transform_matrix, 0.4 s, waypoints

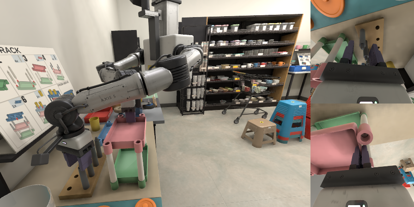R 440 217 1017, 1 0 -100, -63 -78 0, 4. L 671 286 975, 0 0 -100, 48 -88 0, 42. Base. Camera 711 714 1280, -60 -73 -33, -76 65 -4
right matrix: 0.780 -0.626 0.006 0.440 -0.626 -0.780 -0.001 0.217 0.005 -0.003 -1.000 1.017; gripper: 0.004
left matrix: 0.877 0.480 -0.001 0.671 0.480 -0.877 0.000 0.286 -0.001 -0.001 -1.000 0.975; gripper: 0.042
base: 0.000 0.000 0.000

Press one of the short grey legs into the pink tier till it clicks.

right matrix: 0.780 -0.626 0.004 0.440 -0.626 -0.780 -0.001 0.217 0.004 -0.002 -1.000 1.016; gripper: 0.029
left matrix: 0.878 0.479 0.000 0.671 0.479 -0.878 0.000 0.286 0.000 0.000 -1.000 0.936; gripper: 0.027
